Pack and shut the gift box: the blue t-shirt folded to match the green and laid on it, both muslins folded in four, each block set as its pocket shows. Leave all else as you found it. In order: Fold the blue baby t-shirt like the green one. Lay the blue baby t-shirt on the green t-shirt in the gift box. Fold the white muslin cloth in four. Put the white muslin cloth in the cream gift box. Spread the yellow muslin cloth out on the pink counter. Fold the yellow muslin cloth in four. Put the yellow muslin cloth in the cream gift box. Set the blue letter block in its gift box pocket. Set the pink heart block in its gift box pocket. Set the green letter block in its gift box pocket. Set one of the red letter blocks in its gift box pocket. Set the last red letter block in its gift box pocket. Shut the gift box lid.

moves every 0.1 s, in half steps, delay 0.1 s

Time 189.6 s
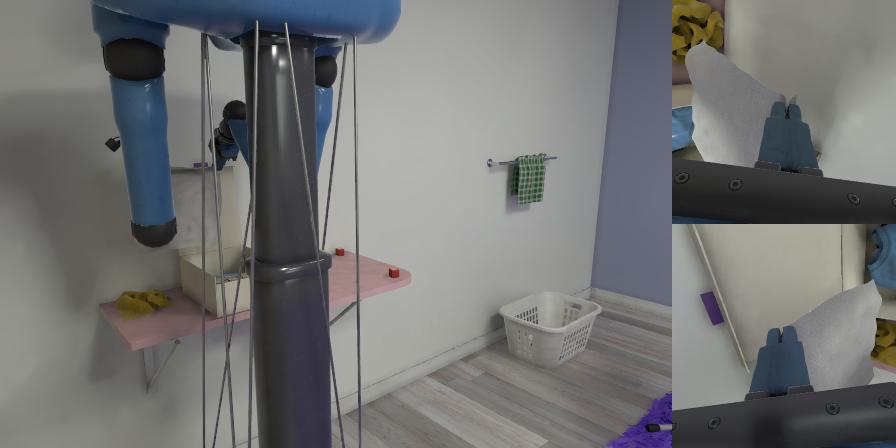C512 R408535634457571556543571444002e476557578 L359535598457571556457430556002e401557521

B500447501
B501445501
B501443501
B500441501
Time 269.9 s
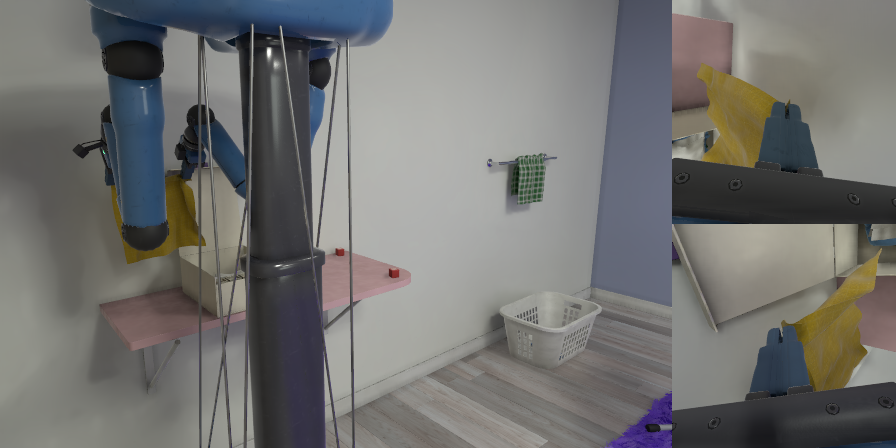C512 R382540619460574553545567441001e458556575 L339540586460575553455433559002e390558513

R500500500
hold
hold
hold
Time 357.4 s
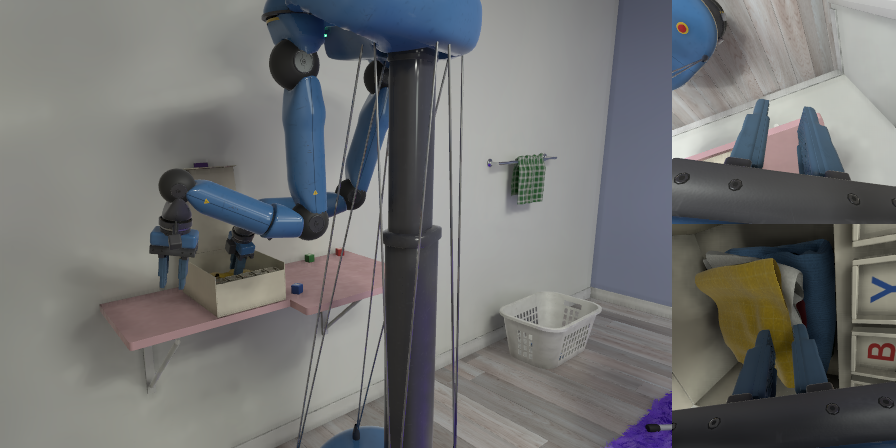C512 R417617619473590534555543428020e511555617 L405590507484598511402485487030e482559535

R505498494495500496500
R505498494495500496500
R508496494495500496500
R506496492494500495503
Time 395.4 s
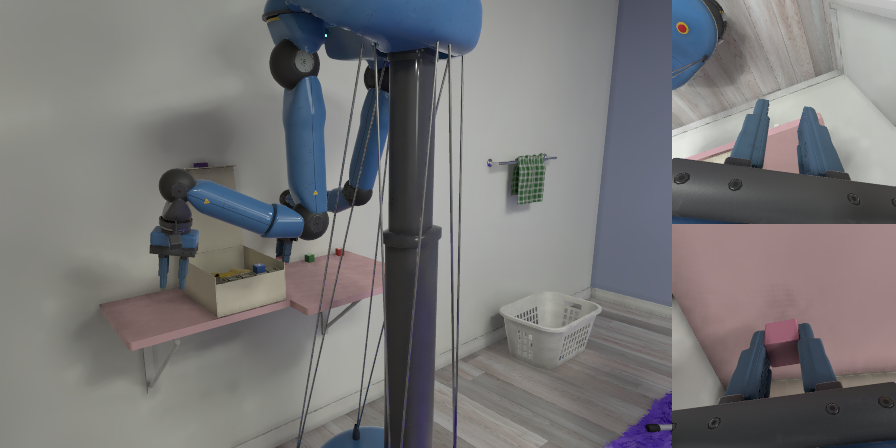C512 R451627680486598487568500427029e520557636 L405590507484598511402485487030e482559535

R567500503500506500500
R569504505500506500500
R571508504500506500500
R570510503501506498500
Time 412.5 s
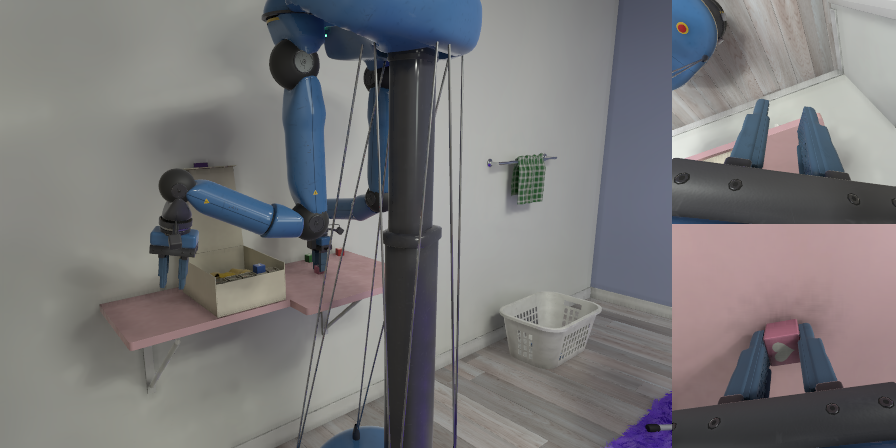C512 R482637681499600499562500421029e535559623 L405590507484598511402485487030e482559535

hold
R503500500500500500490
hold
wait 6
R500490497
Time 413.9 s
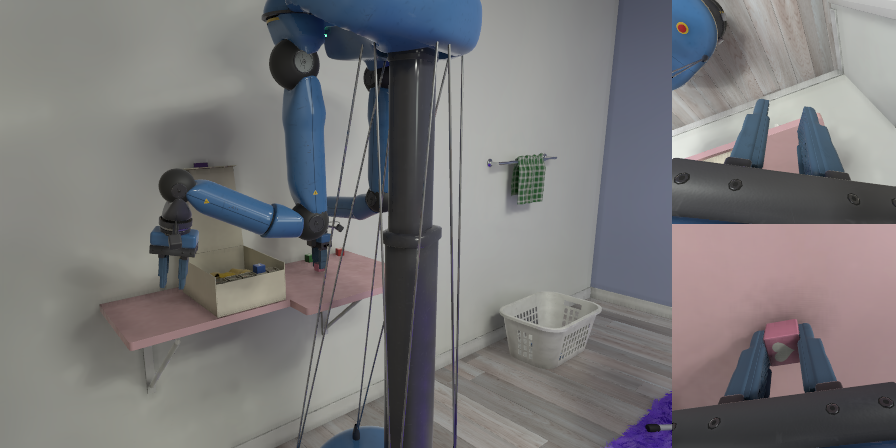C512 R482632681499600499561500421029e536559622 L405590507484598510402485487030e482559535

R501464493
R496464486
R492462478
R485460465
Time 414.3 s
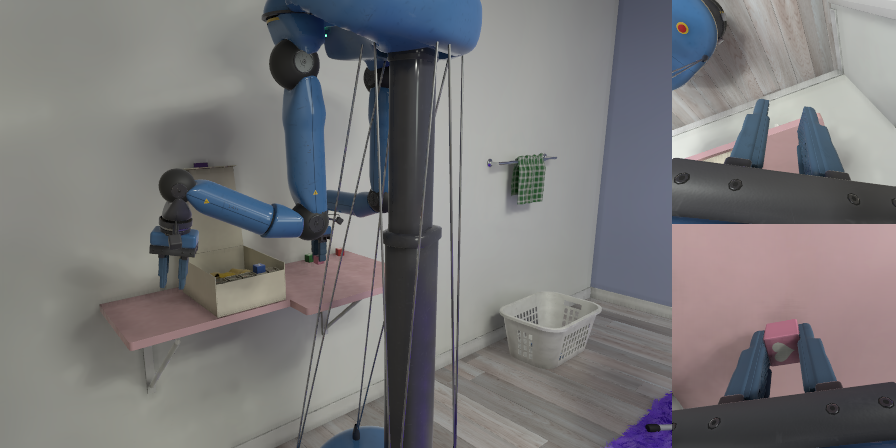C512 R481624679499600499561500421029e537559621 L405590507484598510402485487030e482559535

R478458454
R473456444
R471456438
R471460435
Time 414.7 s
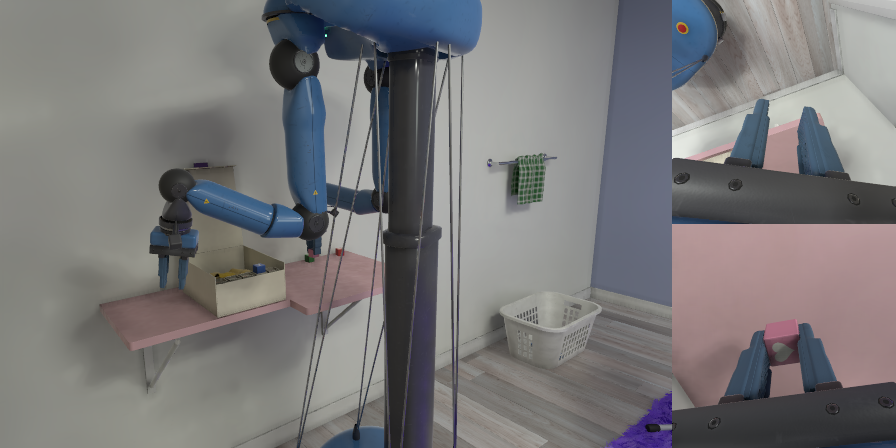C512 R476615668499600499561500421029e540559619 L405590507484598510402485487030e482559535

R469464436
R470468439
R470470439
R470472439
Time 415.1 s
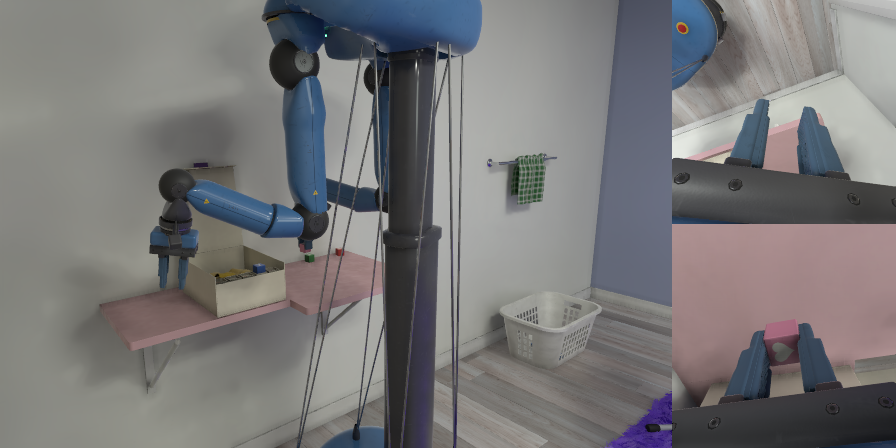C512 R469607655499600499561500421029e541559620 L405590507484598510402485487030e482559535

R468472438499502502500
R467474437
R467478439
R468484441497500500500
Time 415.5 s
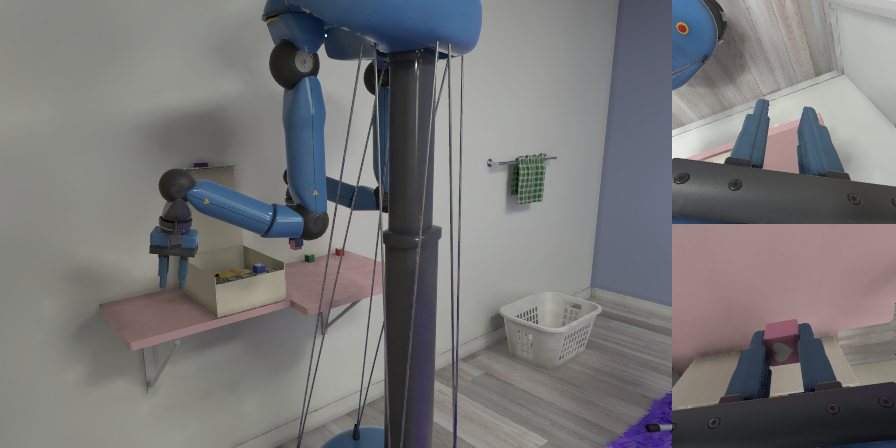C512 R462601641499600499561500420029e538559622 L405590507484598510402485487030e482559535

R469488443
R469494449
R470498452
R468502453
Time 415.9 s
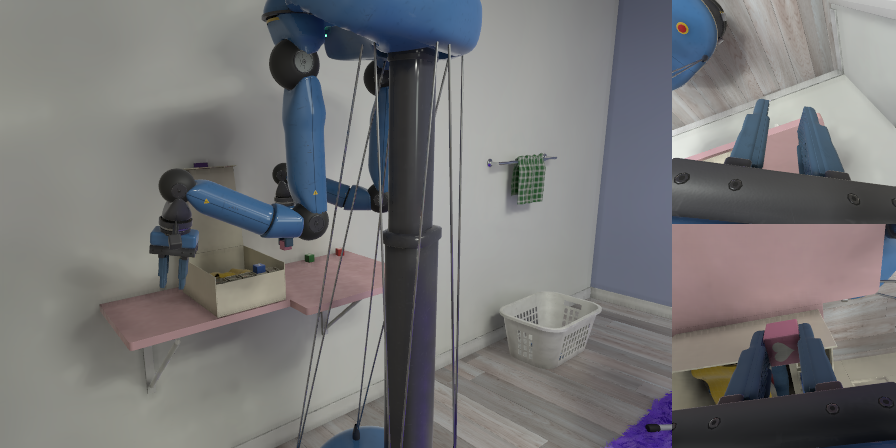C512 R455600629499600498561499420029e533559623 L405590507484598510402485487030e482559535

R467504452
R469506456
R474508463
R482510475
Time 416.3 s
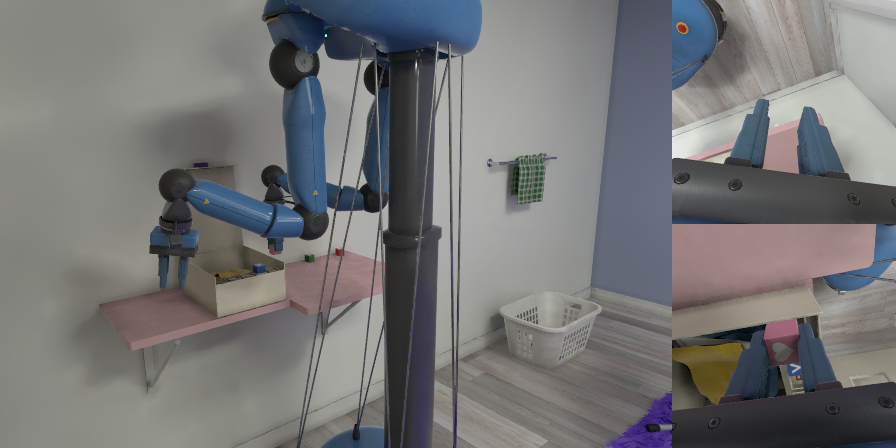C512 R448601620499600498561499420029e526559622 L405590507484598510402485487030e482559535

R491510485
R499512492
R501516496
R503520500
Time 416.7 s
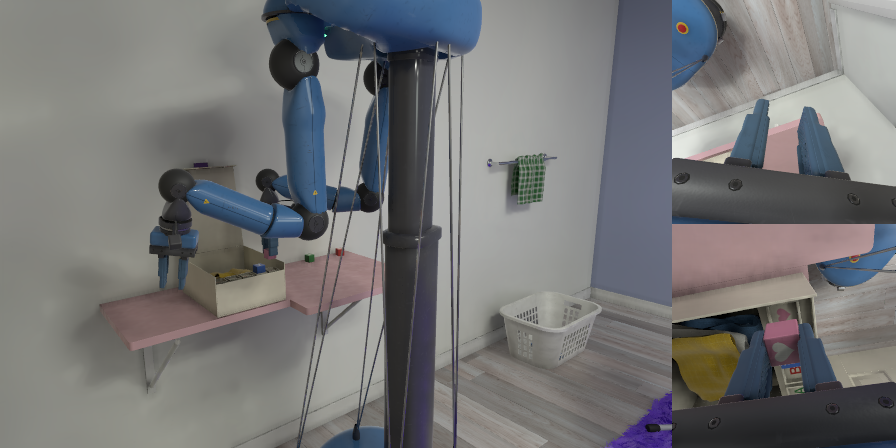C512 R446604617499600498561499420029e525559622 L405590507484598510402485487030e482559535

R503522500
R503520500
R503518500
R503516500
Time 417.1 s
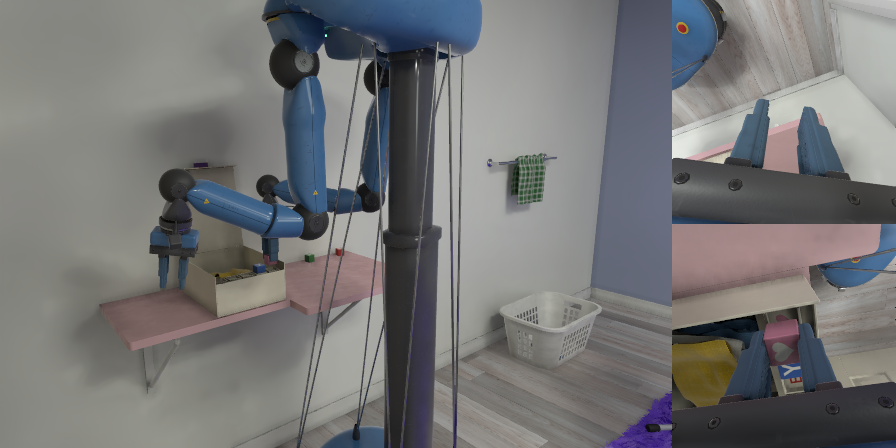C512 R446608617499600498561499420029e526559622 L405590507484598511402485487030e482559535

R503510500
hold
R503500500
hold
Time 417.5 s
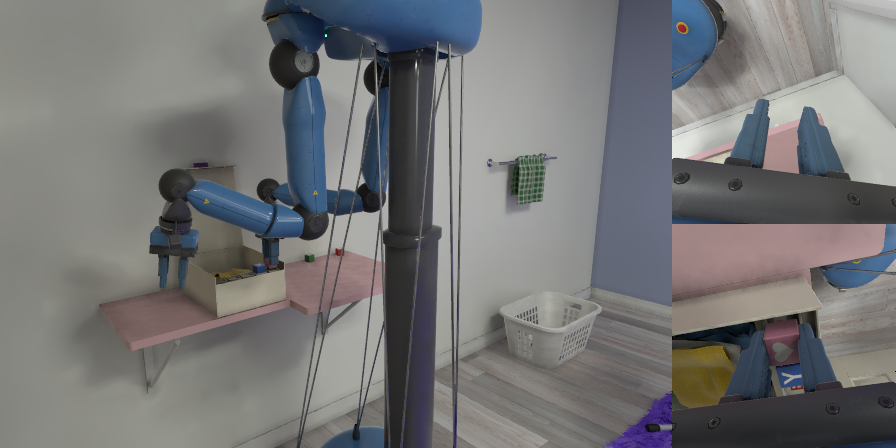C512 R446610617499600498561499420029e527559622 L405590507484598511402485487030e482559535

hold
R501500498
R504502498
hold
R503502500
R501502498
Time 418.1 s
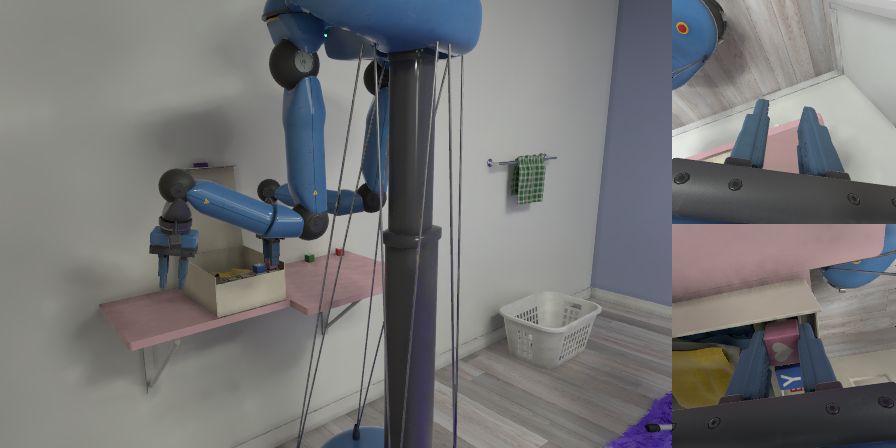C512 R446611617499600498561499420029e527559622 L405590507484598511402485487030e482559535

R501504498
R501504498
R503506500
R503506500
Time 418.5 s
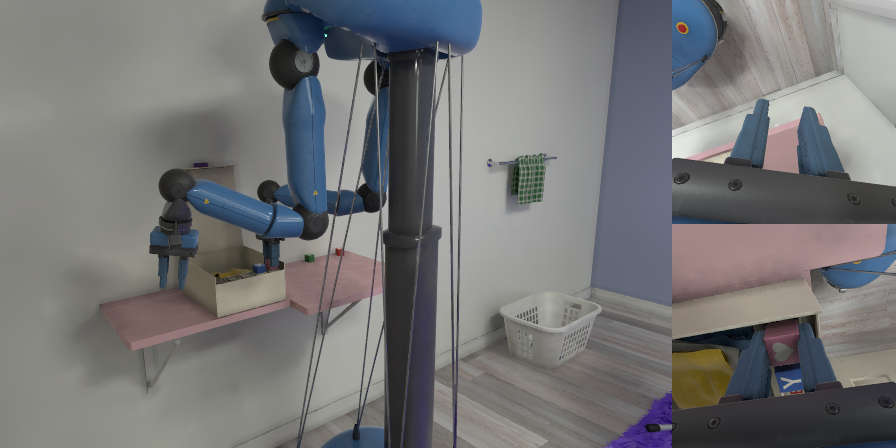C512 R446612617499600498561499420029e527559622 L405590507484598511402485487030e482559535

R501506498
R501504498
R501504498
R501504498
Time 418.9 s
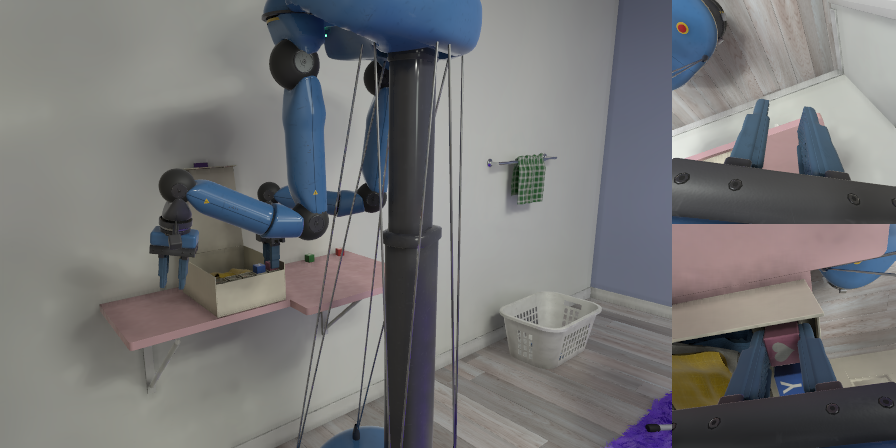C512 R446613617499600498561499420029e527559622 L405590507484598511402485487030e482559535

hold
hold
R503500500
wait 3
R500500500500500500510
R501500498500500500505
hold
hold
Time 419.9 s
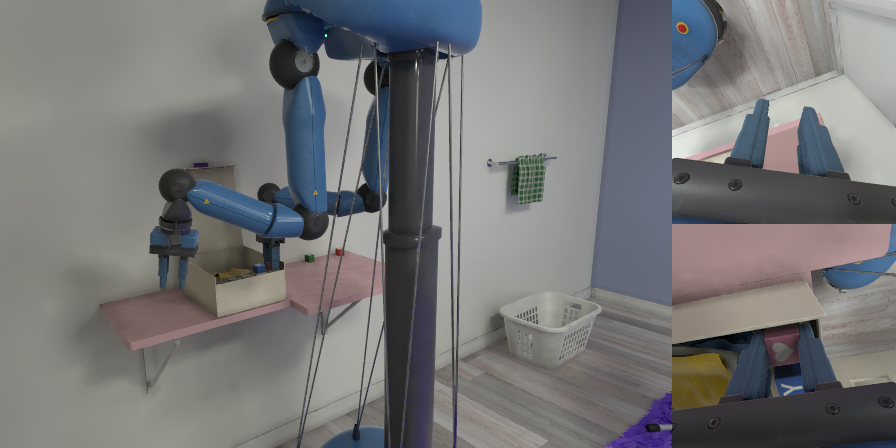C512 R446614617499600498561499420029e527559622 L405590507484598511402485487030e482559535

hold
hold
R502498501500500500505
hold
R501498498
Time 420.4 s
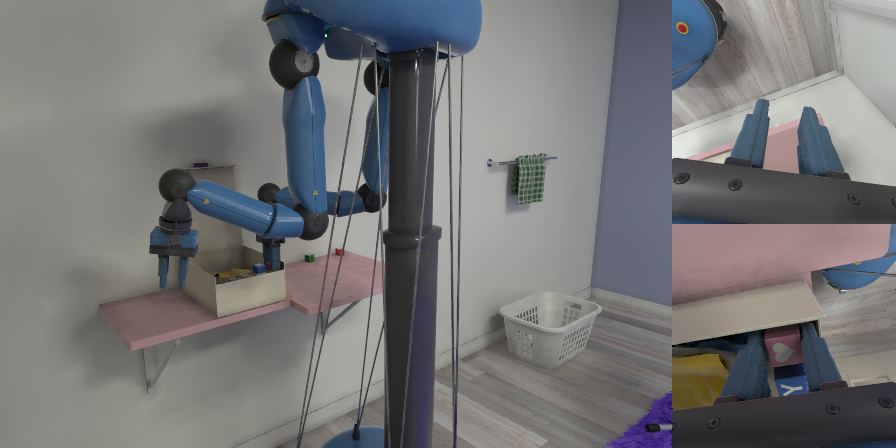C512 R446614617499600498561499420034e527559622 L405590507484598511402485487030e482559535

hold
R501500498
hold
R501500498500500500505
hold
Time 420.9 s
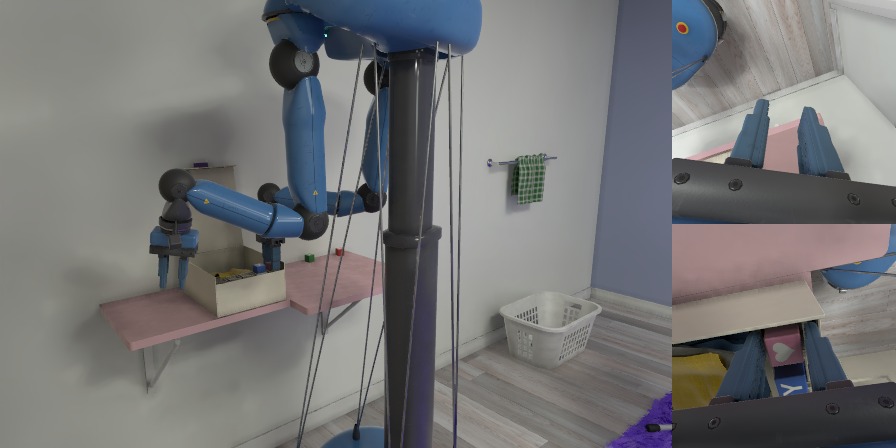C512 R446614617499600498561499420044e527559622 L405590507484598511402485487030e482559535

hold
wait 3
R503494500
R503484500
R502472501
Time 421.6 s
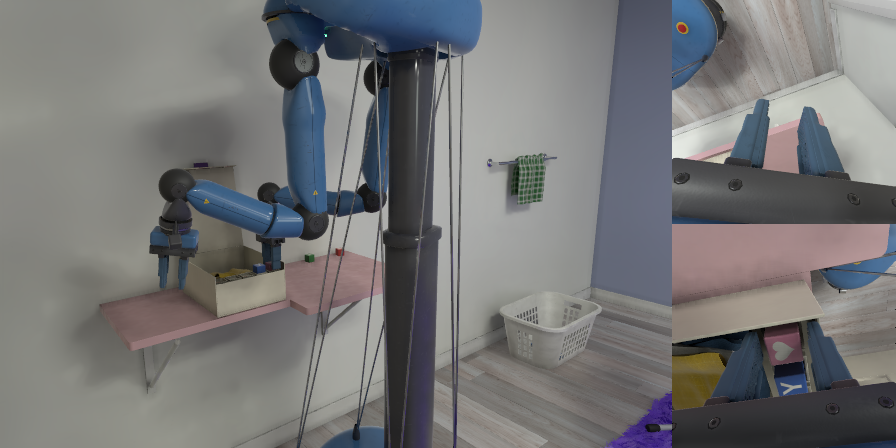C512 R446612617499600498561499420044e527559622 L405590507484598511402485487030e482559535

R500462500
R501460498500500500503
R503464500
R503474500
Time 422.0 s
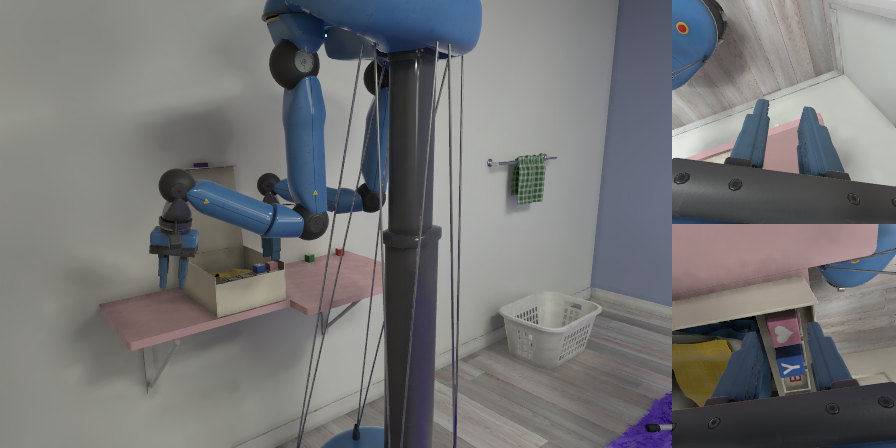C512 R446604617499600498561499420044e526559622 L405590507484598511402485487030e482559535

hold
hold
R501500498
hold
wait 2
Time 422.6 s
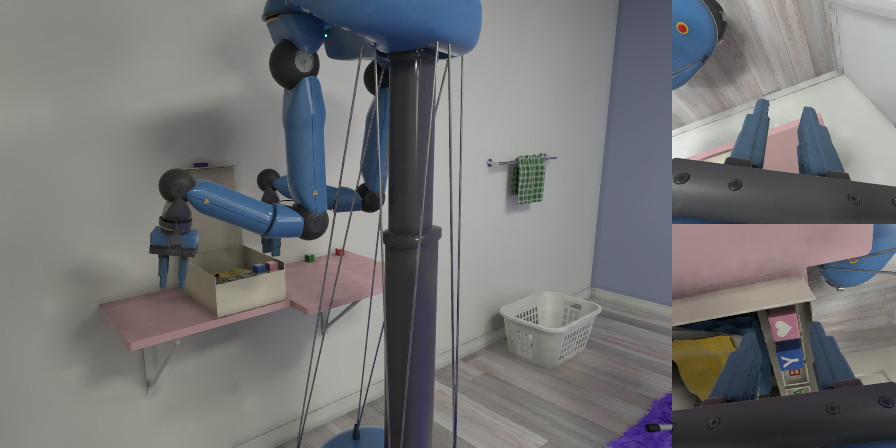C512 R446603617499600498561499420047e526559622 L405590507484598511402485487030e482559535

R507496511502506501500
R514490521502514501500
R517488530499518502500
R519488534499520502500
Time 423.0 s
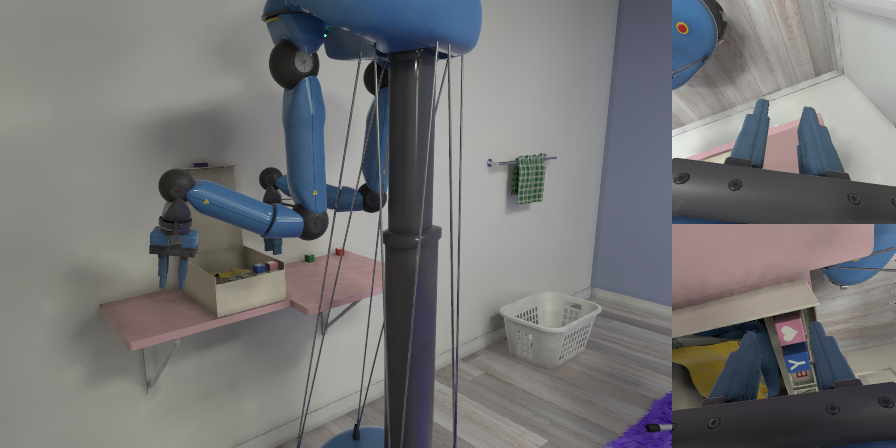C512 R448601621498600498554499416047e528559622 L405590507484598511402485487030e482559535

R521488538500522503500
R523488542500524503500
R522492546500524503500
R522496549500526503500
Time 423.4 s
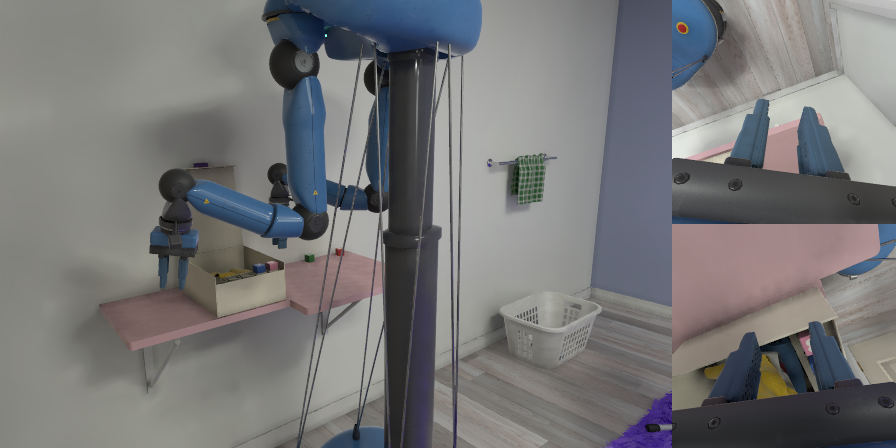C512 R453599631496600498538500407047e533559623 L405590507484598511402485487030e482559535

R523498557500526503500
R522502565499528504500
R523506573501530506500
R524510581501532506500
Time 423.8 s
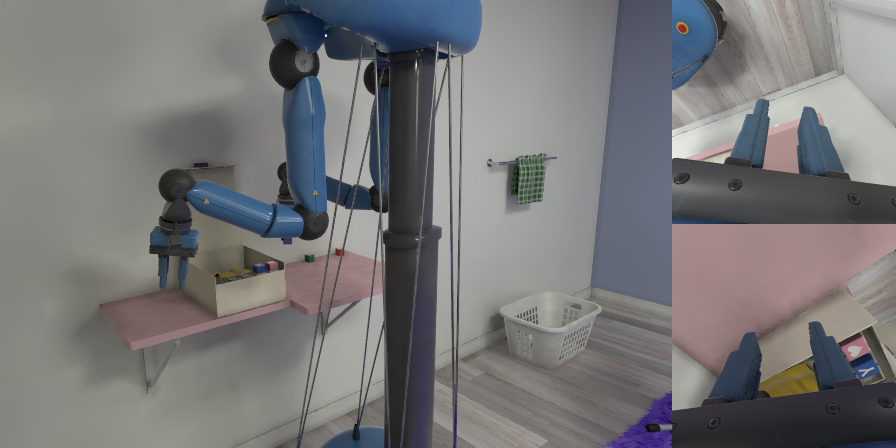C512 R457599645492600499517500401047e537559622 L405590507484598511402485487030e482559535

R523510589501534506500
R523512591501534506500
R523514591502534507500
R522516590503534505500
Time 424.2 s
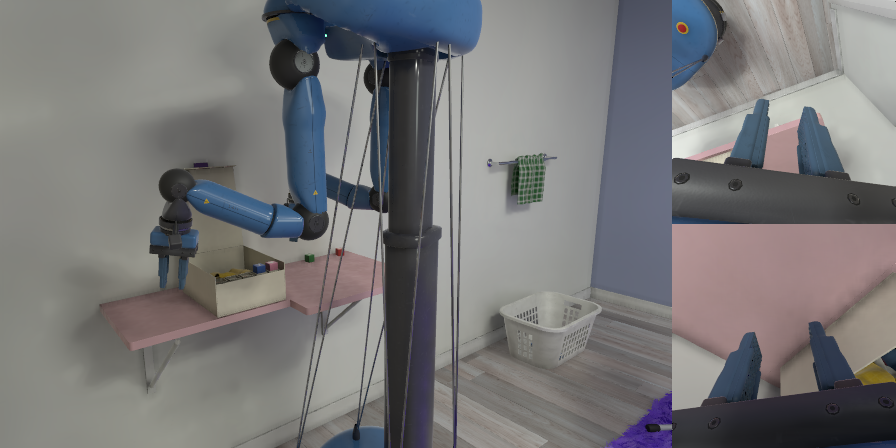C512 R462602665487599501491500400047e537559622 L405590507484598511402485487030e482559535

R522516587502532504500
R520516586502530504500
R520522583503530505500
R521526585505532507500
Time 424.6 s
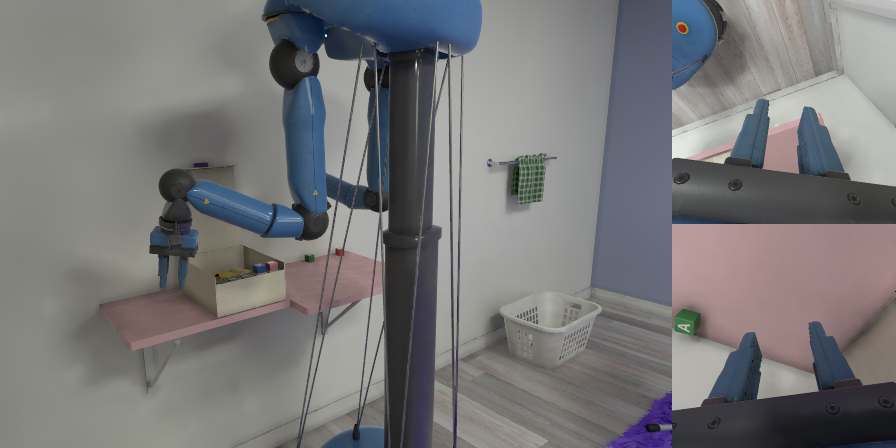C512 R467607684484599505468499405047e533559625 L405590507484598511402485487030e482559535

R521528585503532505500
R521530585503530505500
R519534578505530504500
R516534572505528504500
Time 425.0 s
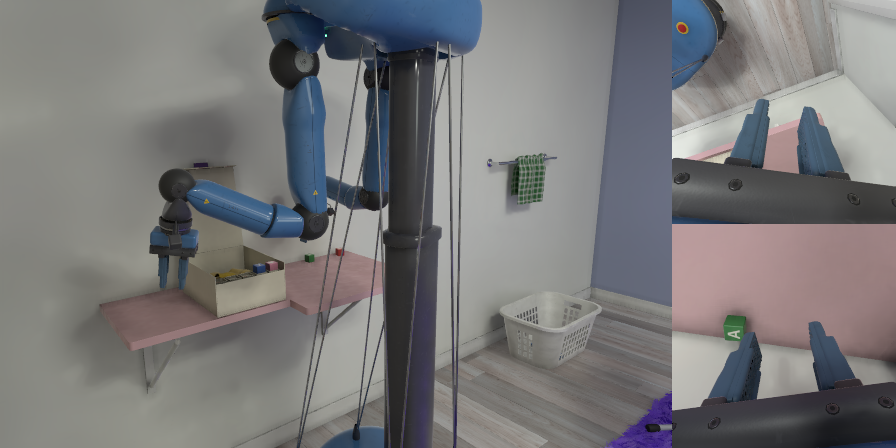C512 R471614702482598510447499415047e529558631 L405590507484598511402485487030e482559535

R512532561505524504500
R509528549505520504500
R505524535503516503500
R503520525503512503500
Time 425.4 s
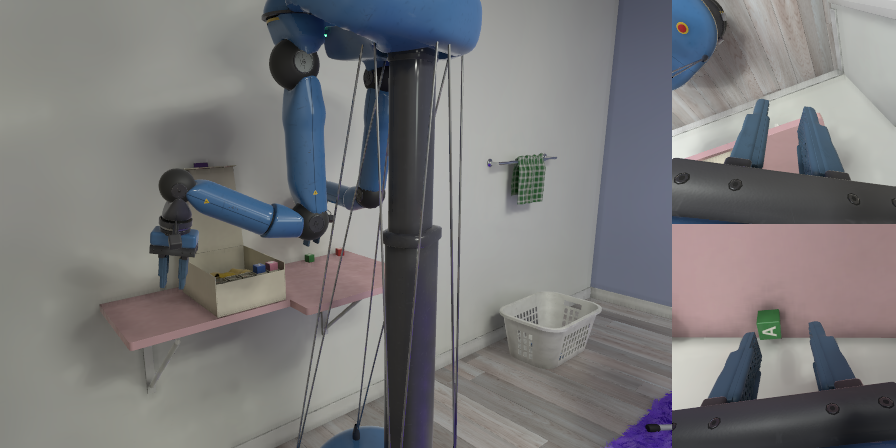C512 R473620713482597515434499425047e527558636 L405590507484598511402485487030e482559535

R499518520504510501500
R500516516503510500500
R500514513502508501500
R500510510502506501500
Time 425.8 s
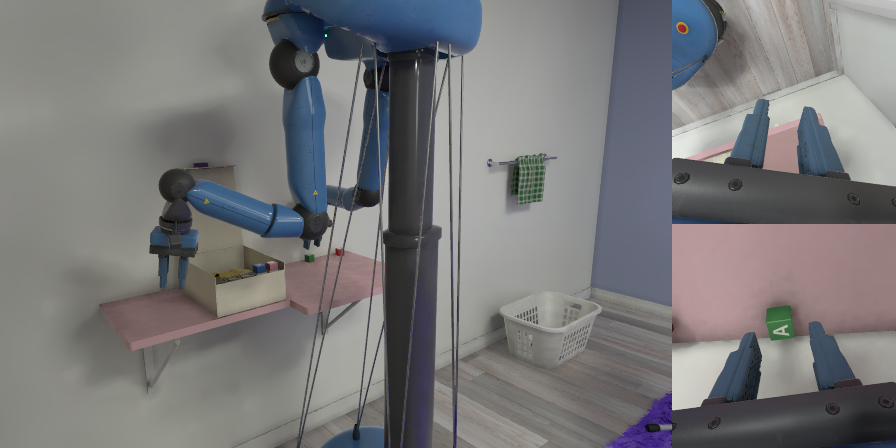C512 R473624717482597518429500430047e526557639 L405590507484598511402485487030e482559535

R499506504
hold
hold
hold
R502506501
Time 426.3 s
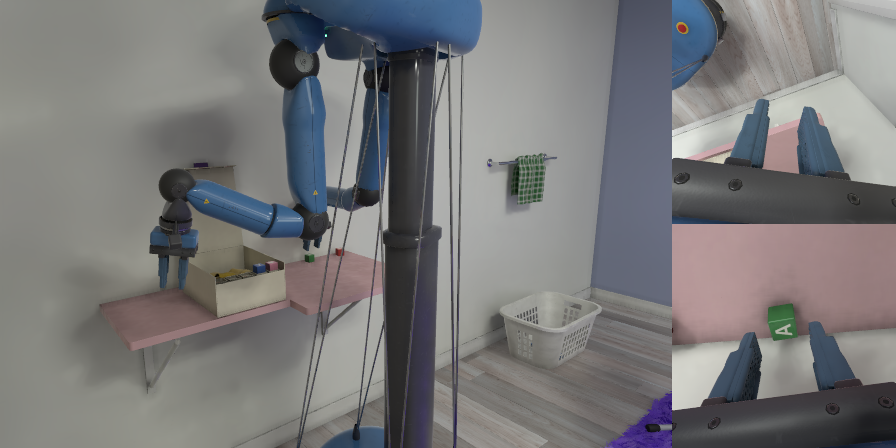C512 R473625718483597519428500431047e525557639 L405590507484598511402485487030e482559535

R499514504
R498518506
R498520506499500502500
R498520506
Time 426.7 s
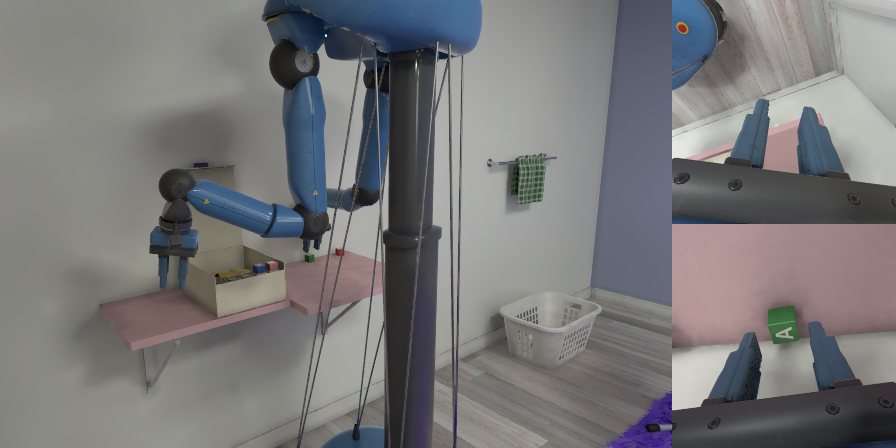C512 R472628719482597519428500431047e524556641 L405590507484598511402485487030e482559535

R497518503
R499516502
R499516502502500501497
R497514503
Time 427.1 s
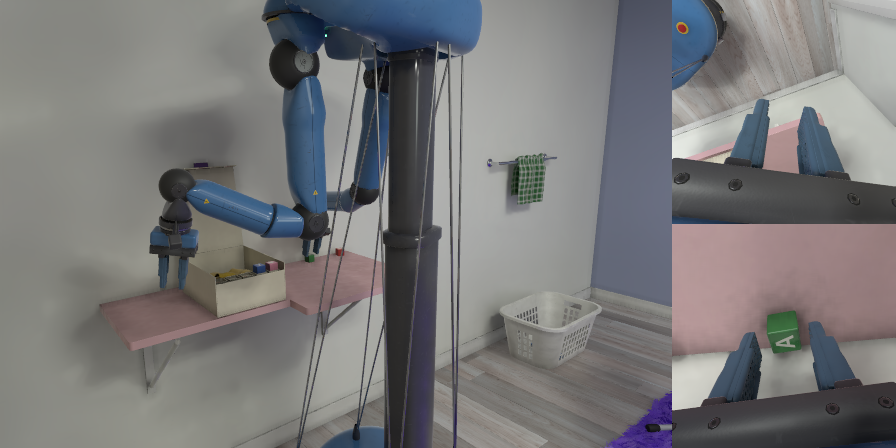C512 R471633720482597518428500431047e523556643 L405590507484598511402485487030e482559535

R497514503500500500500
R499510502
R500506500
hold
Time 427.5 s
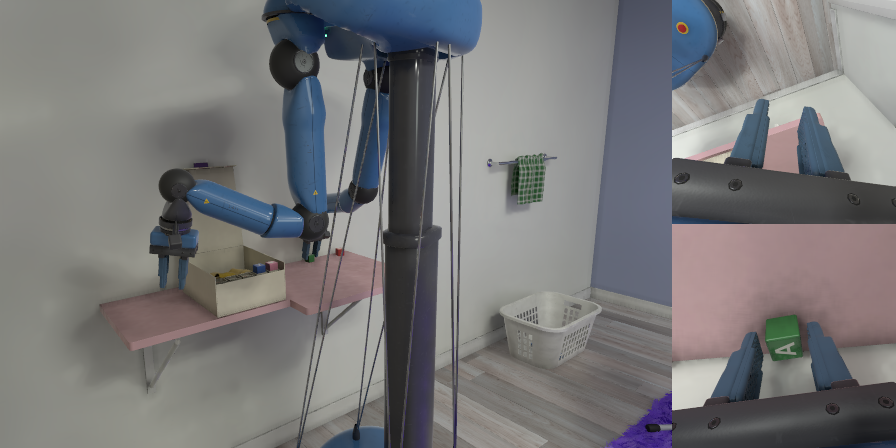C512 R471636721482597518428500431044e522555645 L405590507484598510402485487030e482559535

R501500498
R501500498500500500494
hold
hold
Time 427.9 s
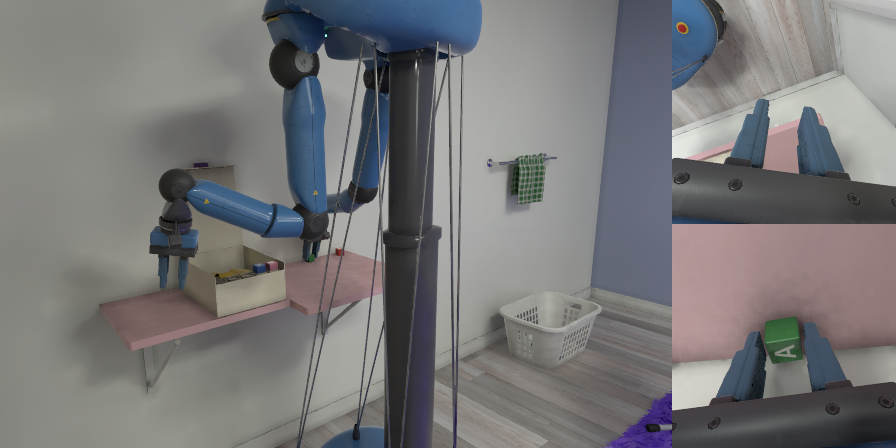C512 R471636721482597518428500431038e522555645 L405590507484598511402485487030e482559535

R503498500500500500493
hold
hold
R501500498500500500494
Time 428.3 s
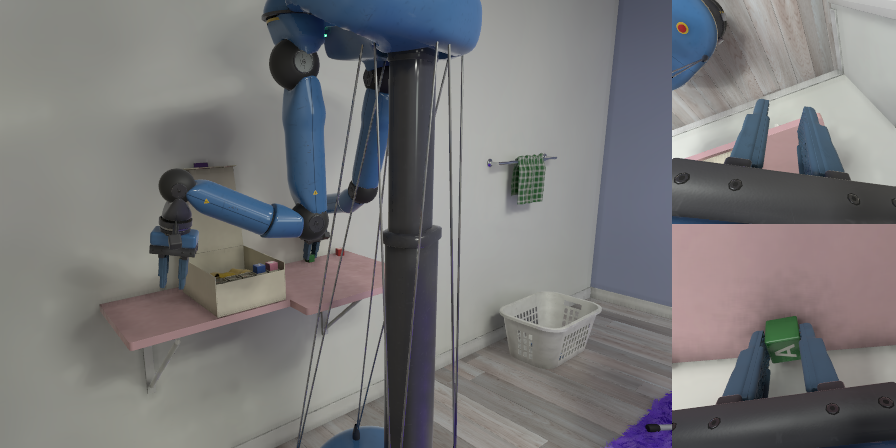C512 R471636721482597518428500431031e522555645 L405590507484598510402485487030e482559535

hold
hold
R501500498500500500490
hold
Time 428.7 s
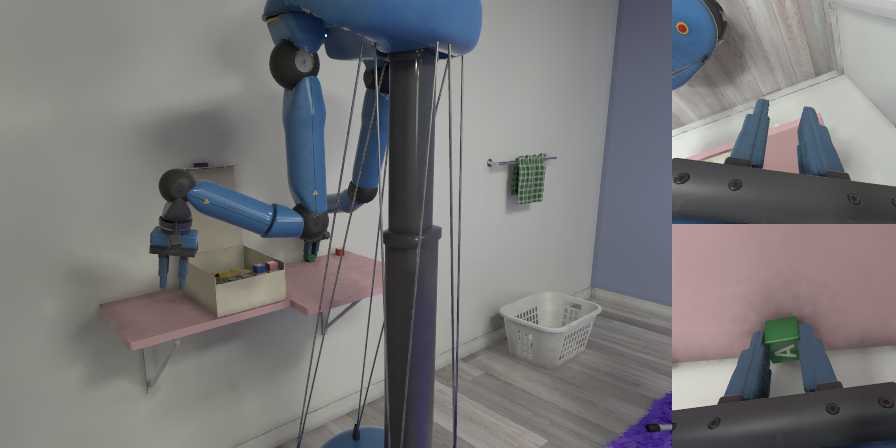C512 R471636721482597518428500431029e522555645 L405590507484598511402485487030e482559535

hold
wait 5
R503490497
R504478495
R507470495
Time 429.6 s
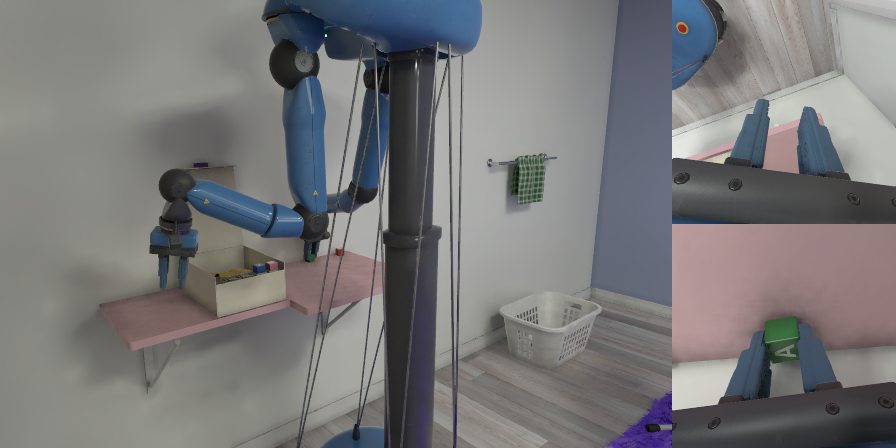C512 R471634721482597518428500431029e523556644 L405590507484598510402485487030e482559535

R507468495
R508466494
R509466489
R505466481500496500500
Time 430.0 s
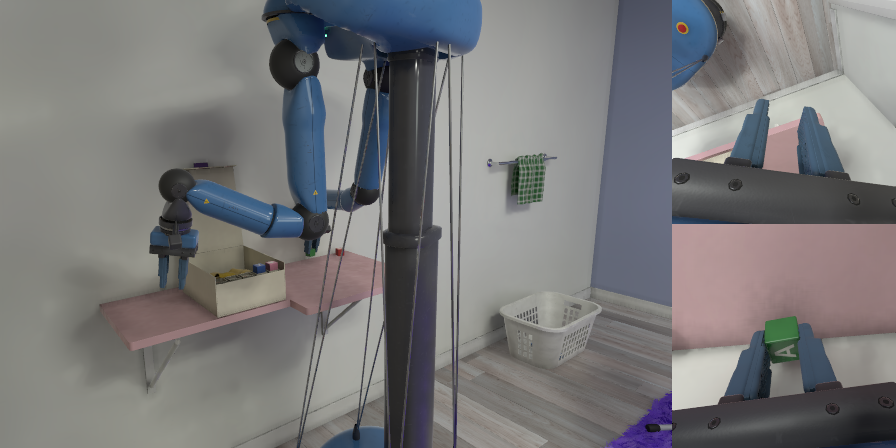C512 R472627719482597518428500431029e525557640 L405590507484598510402485487030e482559535

R502466473500492500500
R497466459500486500500
R492464447500480500500
R488464436500476500500
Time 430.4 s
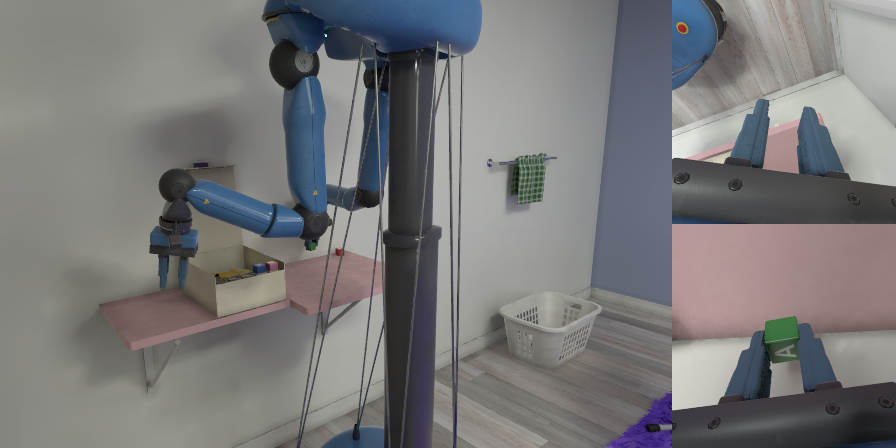C512 R472620712481597517434500425029e528558634 L405590507484598510402485487030e482559535

R486464429499474502500
R486466426499472502500
R486468426500472500500
R483470426500472500500
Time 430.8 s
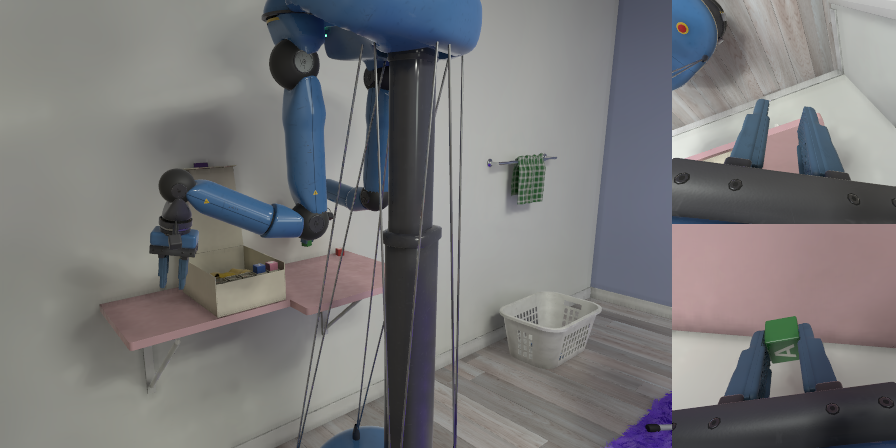C512 R469612697478597513450500413029e533559626 L405590507484598510402485487030e482559535

R481472425499472502500
R482474421499472502500
R480474417500472500500
R477474414500470500500
